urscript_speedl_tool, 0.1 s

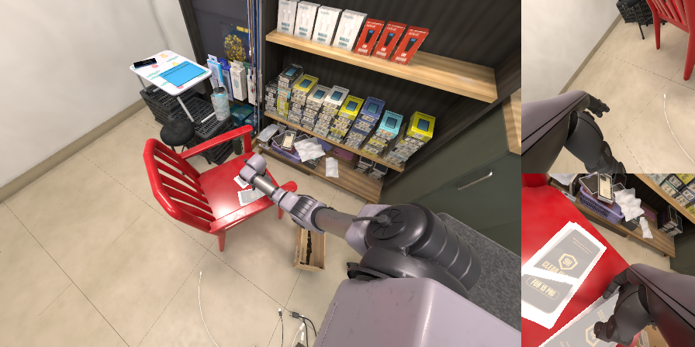R -16 871 442, -34 87 -36, 74 48 48, 24, tips 15 19 124, 23 73 125, 5 44 74, -11 40 66, -27 38 60. L -322 680 -243, -1 97 -23, 78 -13 -61, 96, tips 15 12 123, 26 -105 124, 5 -106 125, -16 -106 122, -40 -102 103. Base. Head -54 59. Camera 1208, 0 85 52, 100 0 0

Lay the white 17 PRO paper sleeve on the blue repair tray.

speedl(in_tool([-0.009, 0.045, -0.023, 0.02, -0.18, -0.29]), a=5) # right
rq_move(183) # right
set_thumb([0.000, 0.000, 0.000]) # right
set_index([0.000, 0.000, 0.000]) # right
set_middle([0.000, 0.000, 0.000]) # right
set_ring([0.000, 0.000, 0.000]) # right
set_little([0.000, 0.000, 0.000]) # right
speedl(in_tool([0.000, 0.000, 0.000, 0.00, 0.00, 0.00]), a=5) # left
rq_move(0) # left
set_thumb([0.000, 0.000, 0.000]) # left
set_index([0.000, 0.000, 0.000]) # left
set_middle([0.000, 0.000, 0.000]) # left
set_ring([0.000, 0.000, 0.000]) # left
set_little([0.000, 0.000, 0.000]) # left
set_base([0.000, 0.000, 0.00])
set_head([0.00, 0.00])
